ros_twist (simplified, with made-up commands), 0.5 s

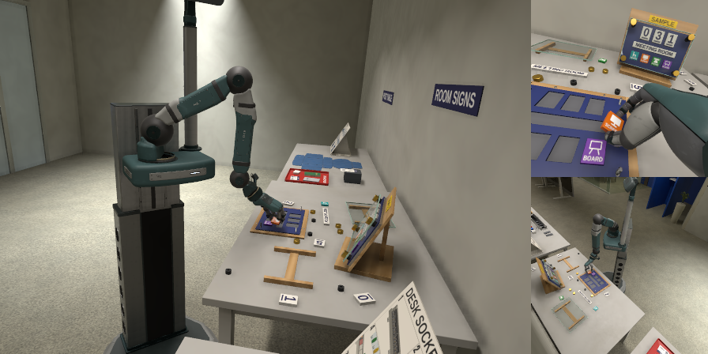R 252 412 51, -23 40 -88, 88 48 -1, 19, tips 15 24 124, 15 70 126, 7 45 63. Base. Camera 1313 -355 606, -80 53 -28, 54 84 5

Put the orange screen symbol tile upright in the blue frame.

twist: {linear: {x: -0.184, y: 0.099, z: -0.008}, angular: {x: -0.01, y: 0.01, z: 0.43}}
gripper: {position: 0.004}
thumb: {thumb_x: 0.000, thumb_y: 0.000, thumb_z: 0.000}
index: {index_x: 0.000, index_y: 0.000, index_z: 0.000}
middle: {middle_x: 0.000, middle_y: 0.000, middle_z: 0.000}
cmd_vel: {linear: {x: 0.000, y: 0.000}, angular: {z: 0.000}}
